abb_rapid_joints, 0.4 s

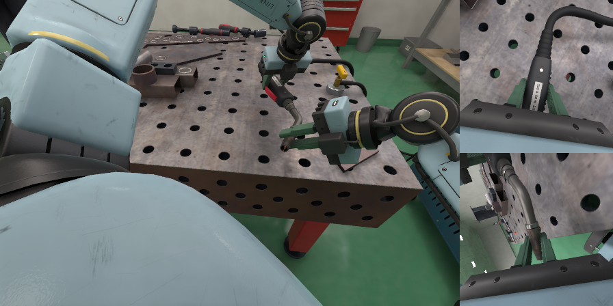R joints 64 -5 -64 79 -87 64 49, 368 240 91, -29 78 -56, 19 -52 -83, 18. L joints -51 139 30 90 -86 67 100, 525 430 84, 17 41 -90, 89 -46 -4, 40. Torso joints 103. Camera 71 63 385, 43 54 -72, 78 -62 0
T_ROB_R: MoveAbsJ [64.3,-4.6,-64.3,78.5,-87.3,64.4,49.5], vmax, fine, tool0;
T_ROB_R: g_MoveTo 17.9;
T_ROB_L: MoveAbsJ [-50.5,139.4,30.1,89.8,-85.7,66.9,99.8], vmax, fine, tool0;
T_ROB_L: g_MoveTo 39.8;
Set_torso [102.6];

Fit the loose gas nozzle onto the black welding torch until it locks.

T_ROB_R: MoveAbsJ [64.6,-4.5,-64.5,78.6,-87.5,64.5,49.5], vmax, fine, tool0;
T_ROB_R: g_MoveTo 32.9;
T_ROB_L: MoveAbsJ [-50.6,139.5,30.0,89.0,-85.5,67.4,100.2], vmax, fine, tool0;
T_ROB_L: g_MoveTo 29.9;
